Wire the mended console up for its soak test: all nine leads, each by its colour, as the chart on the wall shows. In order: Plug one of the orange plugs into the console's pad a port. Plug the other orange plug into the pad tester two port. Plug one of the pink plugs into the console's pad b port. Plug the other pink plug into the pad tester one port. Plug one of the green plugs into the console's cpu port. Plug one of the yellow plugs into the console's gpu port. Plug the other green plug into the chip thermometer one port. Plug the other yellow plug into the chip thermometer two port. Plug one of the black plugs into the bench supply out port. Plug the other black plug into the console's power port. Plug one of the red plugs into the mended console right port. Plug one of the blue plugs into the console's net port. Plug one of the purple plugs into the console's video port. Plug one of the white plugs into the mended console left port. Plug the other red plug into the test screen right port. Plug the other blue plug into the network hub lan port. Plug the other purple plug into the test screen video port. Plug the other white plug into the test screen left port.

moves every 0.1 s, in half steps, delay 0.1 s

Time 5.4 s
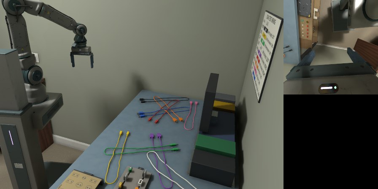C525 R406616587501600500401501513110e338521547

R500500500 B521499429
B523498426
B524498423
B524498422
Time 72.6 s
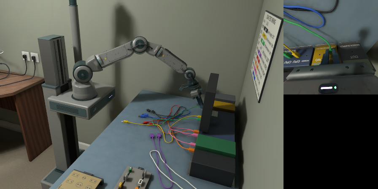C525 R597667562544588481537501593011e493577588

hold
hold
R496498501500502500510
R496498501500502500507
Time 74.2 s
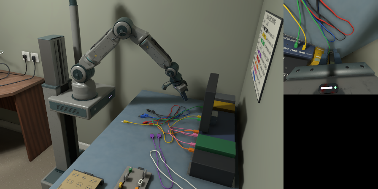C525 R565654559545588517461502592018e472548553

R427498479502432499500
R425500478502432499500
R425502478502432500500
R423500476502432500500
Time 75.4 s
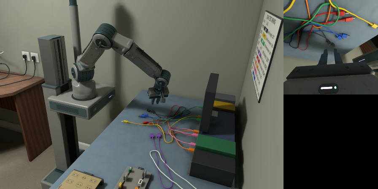C525 R516655544486588546405501469021e453552516

R423504468500432502500
R423502468500434500500
R423502468500434500500
R424504466500434500500
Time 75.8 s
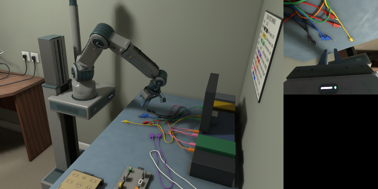C525 R499655538465588534431501427021e450552514

R426510466500436502500
R426526466498444501500
R427542469498454500500
R442548476500470500500
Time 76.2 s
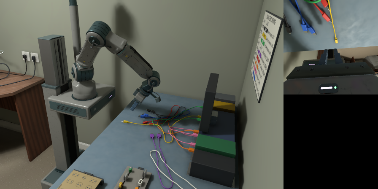C525 R481661530453587513473500404021e445550513

R460544485500486500500
R483528492
R494510499
hold
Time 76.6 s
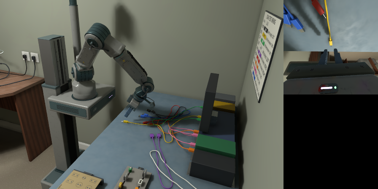C525 R476667528453587511479500402021e445551511

hold
R500522498500500502500
R501546496
R503554497
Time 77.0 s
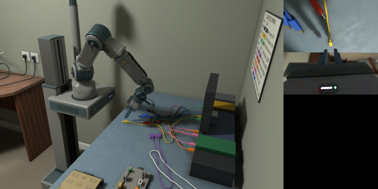C525 R476672528452587511479500402021e447555509

R502546499
R500526500500498500500
R500508500500498500479
R500500500500500500500
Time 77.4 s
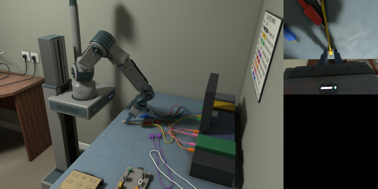C525 R476678527451587510480500402021e450559507

hold
hold
R500494500
R504472501500502500500
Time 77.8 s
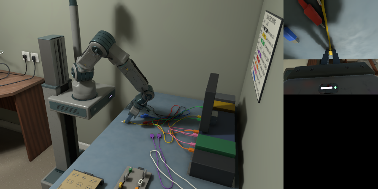C525 R476678527451587510479500402011e450559507

R510444502500506500500
R527418508500520500500
R541406518500538502500
R555424527501554502500
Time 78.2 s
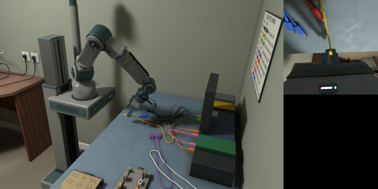C525 R481662529454587517465499406011e445551512

R564452532502564500500
R571478531502568500500
R573492531502568500500
R573500531502566500500
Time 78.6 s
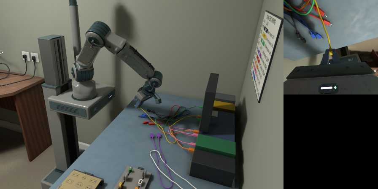C525 R496656536467587537425500433011e446551513

R573502530500566500500
R574500528500568500500
R574500528500568500500
R572500525500568500500
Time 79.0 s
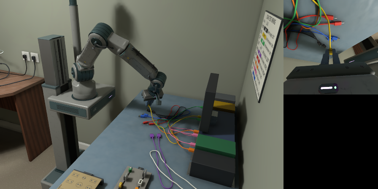C525 R512656542488587549403500477011e449551514

R575500524500566500500
R575502524500566500500
R573502523500568500500
R573500523500568500500
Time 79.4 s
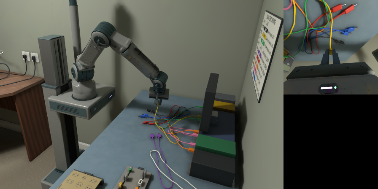C525 R526656546509586549402499520011e451551517

R571500521498566500500
R571502521498566500500
R571502521500568500500
R572502519500568500500
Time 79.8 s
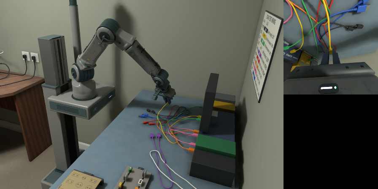C525 R543656551534587536428500569011e457547527

R570502518500566502500
R568504518498566501500
R568504516498568501500
R566504517498568501500
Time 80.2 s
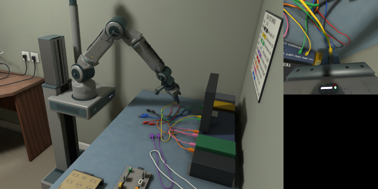C525 R558657554547587516469499595011e467545546

R566504516498568501500
R564508515498566501500e547528640
R565512513498562501500e546546636
R567528503498552500500e553566617
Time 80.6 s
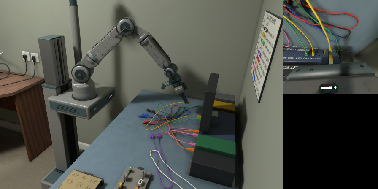C525 R570657557549587495511499599011e474548568

R568542498498540500500
R558552491498524500500
R542546489498510500500
R520528492
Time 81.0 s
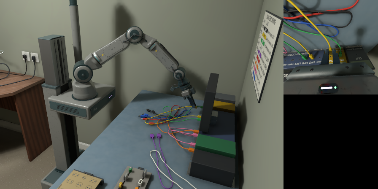C525 R584667556547587482536500593011e487566586

R507510496500500500500
hold
hold
hold
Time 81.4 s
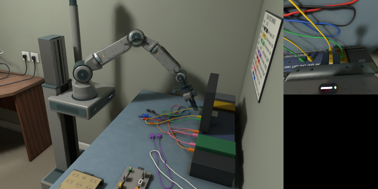C525 R585668555547587482536500593011e488567586

hold
hold
R508494492498500500500
R518492486498500501500
